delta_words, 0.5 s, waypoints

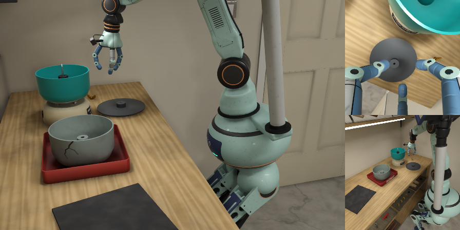R -259 400 1453, -15 99 0, -34 -6 94, 54, tips 0 -35 147, 31 18 146, -30 18 146. Base. Camera 585, 0 38 92, 100 0 0

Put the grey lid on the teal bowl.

R right 36 down 99 away 19 tipaway 4 ccw 44 tipright 7 open 1t500500499i500500500m500500500 B500500500
